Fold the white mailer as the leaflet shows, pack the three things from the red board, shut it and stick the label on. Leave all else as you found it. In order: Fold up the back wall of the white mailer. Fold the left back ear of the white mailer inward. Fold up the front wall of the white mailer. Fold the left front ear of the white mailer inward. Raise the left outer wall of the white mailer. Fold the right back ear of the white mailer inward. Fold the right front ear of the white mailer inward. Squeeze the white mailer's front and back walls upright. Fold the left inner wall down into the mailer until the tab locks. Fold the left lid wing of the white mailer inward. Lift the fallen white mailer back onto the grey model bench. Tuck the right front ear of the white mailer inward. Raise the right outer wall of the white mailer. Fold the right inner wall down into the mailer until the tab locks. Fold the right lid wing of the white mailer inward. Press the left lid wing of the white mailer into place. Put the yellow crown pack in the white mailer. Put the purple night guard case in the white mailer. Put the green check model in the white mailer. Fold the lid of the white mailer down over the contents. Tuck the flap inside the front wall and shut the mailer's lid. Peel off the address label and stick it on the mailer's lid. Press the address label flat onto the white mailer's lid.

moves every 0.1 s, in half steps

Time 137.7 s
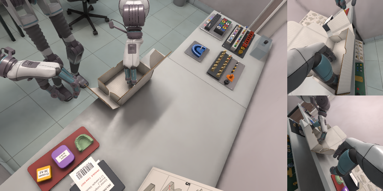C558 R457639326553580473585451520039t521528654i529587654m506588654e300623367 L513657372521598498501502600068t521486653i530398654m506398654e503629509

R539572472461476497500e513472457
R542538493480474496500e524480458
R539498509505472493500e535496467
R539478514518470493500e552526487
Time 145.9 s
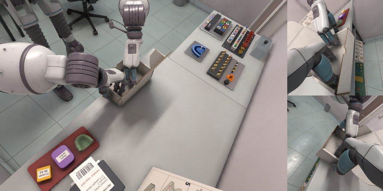C558 R494653341510599486563505578023t522540652i530584654m506584654e366613336 L513657372521598497501502600068t521486653i530398654m506398654e503630509

Lt503501501
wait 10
R498504494510502494500
R496502493518502487500
R495502491521500482500t500501500i500497500m500499500 Lt503502500
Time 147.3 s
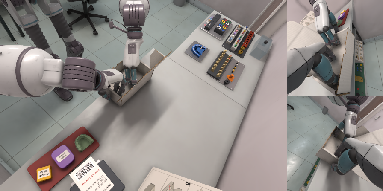C558 R494653341514599492563497577024t522540652i530584654m506584654e364614336 L513657372521598498501502600068t521486653i530398654m506398654e503629509

R494498490521500482500t500502500i500496500
R495498491520500483500t500503499i499495499m500497499
R498498491515500487500t500504499i499494499m500496499
R499500496509500492500t500504499i500493498
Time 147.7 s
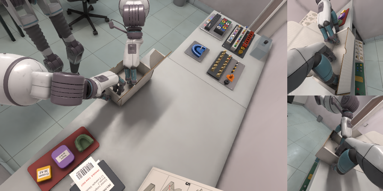C558 R494652340525597506562480576019t522543651i530582654m506583654e360618339 L513657372521598498501502600069t521487653i530398654m506398654e503630509

R499500496t500504499m500497499
Rt500504499i500493498m500497499
Rt500505499m500497499
R502502499t500505499i499492498m500496499 L502502499500500500500
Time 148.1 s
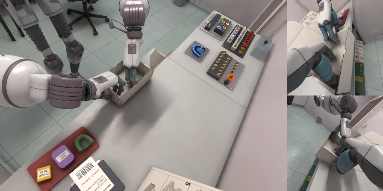C558 R494652340526596507561478576016t522545651i530581654m506582654e359618339 L514657372521598498501502600068t522486653i530398654m506398654e503629509

Rt500506498m500495499 Lt503501501
Rt501508498i500491498
Rt501509497i500491498 Lt499499500
Rt501510497i500490498m500495499 Lt498499499
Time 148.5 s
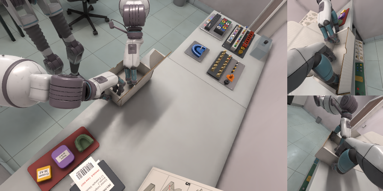C558 R494652340526596507561478576015t522544651i530580654m506581654e359618339 L514656372521598498501502600069t524487654i530398654m506398654e503629508

Rt501512496i500490497m500494498 L498504501
R497502500t501513496i500489497 L498512504497500500500t498499500
R496502501t502514496i500488497m500494498 L497520505t498499500
Rt502515495
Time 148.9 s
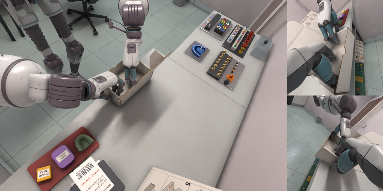C558 R493652340526596507561478576015t522545652i530580654m506580654e359618339 L513657372521598497501503600067t520485653i530398654m506398654e503630509

Rt502516495i499487496m500493498
Rt502518494i499486495 Lt501501501
Lt502501501
Rt502519493i500485495m501492497 Li500500501
Rt502520493i500484495 L504520502
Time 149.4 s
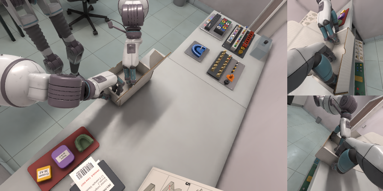C558 R493652340526596507561478576014t522545652i529579654m506580654e359618339 L513657372521598498501502600067t520485653i530398654m506398654e503630509

Rt502521492 Lt503502501
Li501499500
hold
Lt504503500
Rt502515495i500488497m500494498
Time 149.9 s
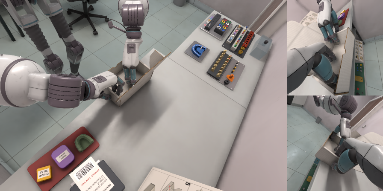C558 R493652340526596507561478576014t522545652i530579654m506580654e359618339 L513657372521598498501502600067t520485654i530398655m506398654e503630509

R504502502494502505500t500504499i500497499m500498499
R507504505488502510500t500499500i500501500m500501500 Li500499500
R508508506486502512500 Lt504503500
R510512505488500513500
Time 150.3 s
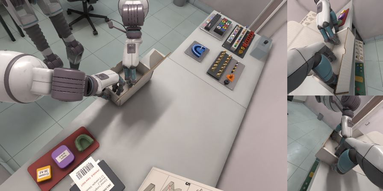C558 R493652341521598500563486576018t522542652i530581654m506580654e360616338 L513657372521598497501502600067t520485653i530398655m506398654e503630509

R510514505489500509500
R508516503492500507500t500500499i500502500m500502500 L504520502498500501500t505503501
R505518503494500505500t500499499i500504500m500504500 Li500498500
R505516503495500504500m500504500
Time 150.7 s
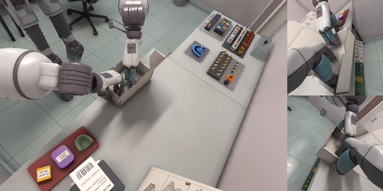C558 R494655341515599494564495577023t521539652i530583655m506583654e363616337 L513657372521598497502502600068t521485653i530398655m506398654e503630509

Ri500502500m500503500 Lt505504501
Rt501502500
Rt501497501i500501500
Rt500496501m500496500
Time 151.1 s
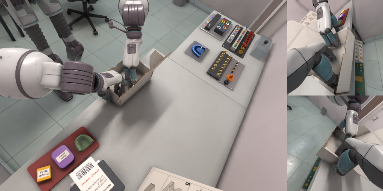C558 R494656342515599493564496577028t521538652i530586655m506586654e363616338 L513657372521598498502502600068t521486653i530397654m506398654e503630509

R502504499t500496501m500495500
Rm500500499
Rt501509498i500493499m500498499 Lt505505500
Rt502520495i500487497m500495498 Li499500500
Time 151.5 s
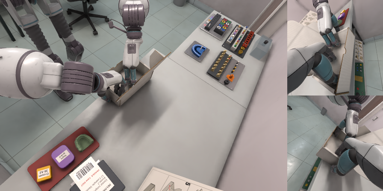C558 R494656342515599493564496577029t522536653i530585654m506584654e363616338 L513657372521598498502502600068t521486653i530397654m506398654e503630509

Rt502525492i500483495m500492497
Rt502521493
Rt502521493i500485496m500493498 L501520504
Ri500487496
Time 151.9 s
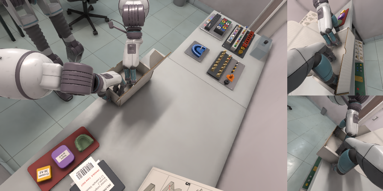C558 R494656341515599493564496577018t522542651i530580653m506580653e363616338 L513657372521598498502502600069t521487653i529398654m506398654e503630509

R503498500 Li501500501
Rt502520494i499488497m500495499
R502498499502500499500m500495499 Lt505502501
R500498500505500496500i499489497m501494499 Li501499500
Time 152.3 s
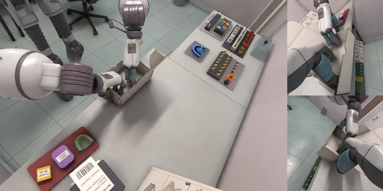C558 R494656341515599493564496577011t522545651i530576653m506577653e363616338 L513657372521598497502503600070t522488653i529399655m506398654e503630509

R500498500t502520493i500488496m501494498 Lt505501501
R503498500506500498500m500494498
R503496500507500496500i500490497 Lt501497500i501501500m500501500
R502498499508500493500t502518493m500494498 Lt501493500i500503500m500502500
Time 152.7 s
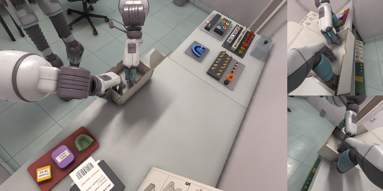C558 R493656341517598497564492576004t522549651i530573653m506574653e362616338 L513656372521598497501502600070t521489654i529399655m506398654e503630509

R502498499509500492500t502519493i500489497 Lt500490499i500506499m500503499
R502496499509500492500i500489496 Lm500502500
R502496499508500493500i500488496m500493498 Lt501491500i501504500
R502498499506500495500t502520493 Lt502494500i501501500m500499500
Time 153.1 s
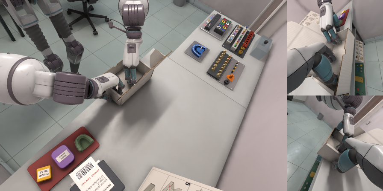C558 R493656341522598501563485576004t522549651i530573653m506574653e360618339 L513657372521598497501503600065t520485653i529401654m506400654e503630510

R502498499506500495500m500492497 Lt502497500i501500500
Lt502499500
Lt502500500i501499500m500499500
Lt502501501
hold
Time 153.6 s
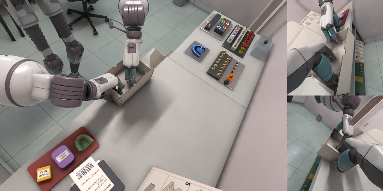C558 R493656340524597504563481576004t522549652i530573654m505574654e359619340 L513657372521598497501503600064t520484653i529401654m506399654e503630510

Li501498501
L501504502t502502500
L500478500m500499500
L499450498
L499432498t500501500i500499500
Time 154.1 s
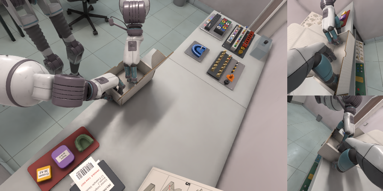C558 R494655340524597504563481576004t522550652i530573654m505574654e359618339 L513654372521598497501503600066t521485653i530399655m506399654e504629509

L499434508
L505442522
R502502499 L493454516494492511500t500504500i500497499m500497500
R506502495500498500500 L467468499482480528500t500507500i500493500m500493501
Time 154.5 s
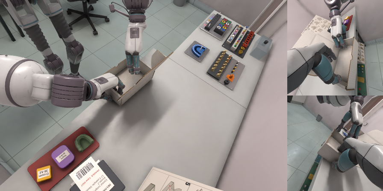C558 R494655340524597504563481575004t522550652i530573654m505575654e359618340 L513639375519598495499505600069t521487653i530398655m506398654e507626509

R514502488t502518492i499486495m501491496 L447480485474472538500t500510500i500490500m500490501
R520502480500496500500 L443486480471470540500t500511500i500489500m500489500
R523502475500496500500 L445490479471470540500t500511500i500490500m500489500
R525500473500496500500 L445494479470470542500t500511500i500490500m500489500
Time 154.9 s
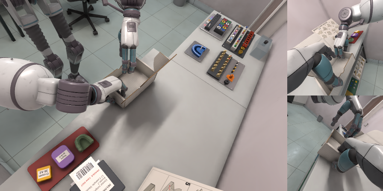C558 R497655337524597505561481577004t522550651i530573654m506574654e365618339 L502635371496598479478519596092t521498653i530386655m506386655e495637510

R521502479 L446498480470470542500t501509500i499494501m500490500
R517500486500498500500 L446500480469472540500t501509499i499495500m500491499
R508500491 L448502479469472540500i500496499
L448504476469470540500i500495499m500497500e398550511
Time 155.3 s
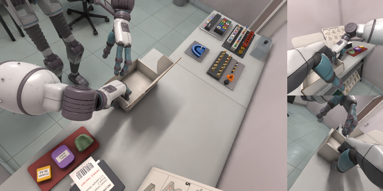C558 R501655333524597506560481578004t522550651i530573654m506574654e370617339 L489633365473584453448529581118t522512652i530376655m506372654e474650511

L449506475469470540500e412538518
L452508475469472540500e427528523
L455510473468474543500e436524521
R501502502 L460512471468474543500e436520515
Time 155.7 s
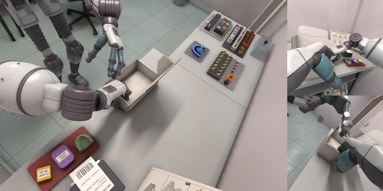C558 R501655333524597505560481578004t522550651i530573654m506574654e370617339 L478633359463560429425525561119t522512652i530372654m506371654e458657515

L464514468470474542500e423522503
L466516463470474542500e388526480
L476522460470476542500
L486526456473476542500e363514451
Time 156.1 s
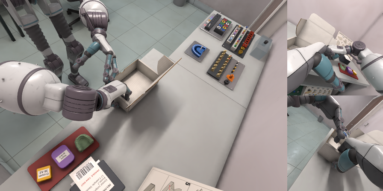C558 R501656333524597505560481578004t522550651i530573654m506574654e370617339 L472635350463531412410510542119t522512652i530372654m506371654e437662512

L497520466481482533500e408504460
L500512484490492516500e456500480
Le485500495
hold
